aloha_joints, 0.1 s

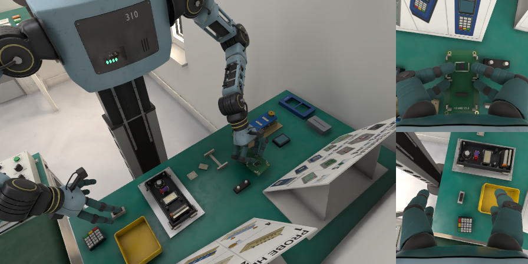R joints 4 91 -42 123 107 -48 5, 283 -253 131, -10 54 -84, 98 17 0, 112, tips 19 -66 131, 19 66 131, -19 66 131, -19 -66 131. L joints -2 50 -40 117 4 -61 152, 427 237 55, 57 4 -82, 8 -100 0, 23, tips 19 21 110, 19 -18 109, -19 -29 113, -19 29 113. Torso joints 862. Base. Camera 726 -189 741, -57 37 -73, 60 80 -6
[-0.032, 0.871, -0.703, 2.048, 0.070, -1.058, 2.655, 0.20, 0.019, 0.021, 0.110, 0.019, -0.018, 0.109, -0.019, -0.029, 0.113, -0.019, 0.029, 0.113, 0.068, 1.587, -0.741, 2.150, 1.869, -0.836, 0.082, 1.00, 0.019, -0.066, 0.131, 0.019, 0.066, 0.131, -0.019, 0.066, 0.131, -0.019, -0.066, 0.131, 0.862, 0.000, 0.000, 0.000]

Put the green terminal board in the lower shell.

[-0.031, 0.864, -0.706, 2.058, 0.063, -1.073, 2.656, 0.20, 0.019, 0.022, 0.110, 0.019, -0.018, 0.110, -0.019, -0.016, 0.108, -0.019, 0.016, 0.108, 0.068, 1.587, -0.741, 2.150, 1.869, -0.836, 0.082, 1.00, 0.019, -0.066, 0.131, 0.019, 0.066, 0.131, -0.019, 0.066, 0.131, -0.019, -0.066, 0.131, 0.862, 0.000, 0.000, 0.000]
